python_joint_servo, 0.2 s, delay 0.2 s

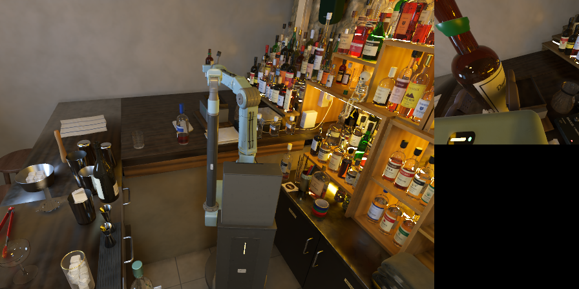R joints 5 1 33 89 -92 18 -99, 573 208 1523, 98 21 0, 21 -98 1, 51. Torso joints 564. Camera -1098 161 1901, 87 0 -50, 2 -100 3
arm.servo_j([0.095, 0.010, 0.580, 1.550, -1.602, 0.323, -1.722])
arm.gripper.move(0.051)
torso.move(0.564)

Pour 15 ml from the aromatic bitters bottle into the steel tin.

arm.servo_j([0.096, 0.007, 0.579, 1.550, -1.597, 0.318, -1.720])
arm.gripper.move(0.043)
